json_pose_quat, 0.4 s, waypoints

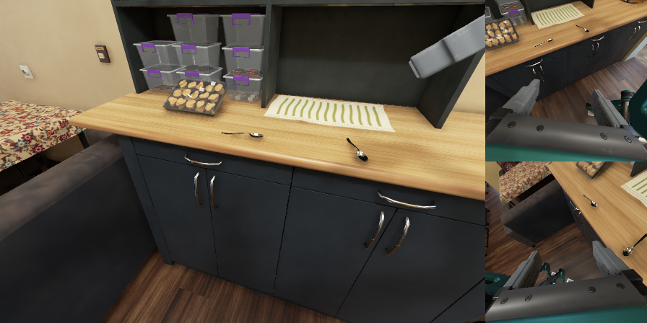R 286 -391 1188, 59 45 -67, 46 -87 -18, 94. L 383 95 1194, 22 -75 -63, -97 -17 -14, 94. Camera 119 -40 1243, 74 -37 -57, -45 -89 0
{"right": {"position": [0.286, -0.391, 1.188], "rotation": [0.176, -0.894, -0.187, -0.366], "gripper": 0.094}, "left": {"position": [0.383, 0.095, 1.194], "rotation": [0.225, 0.671, -0.603, 0.369], "gripper": 0.094}}

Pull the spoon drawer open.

{"right": {"position": [0.294, -0.384, 1.180], "gripper": 0.054}}
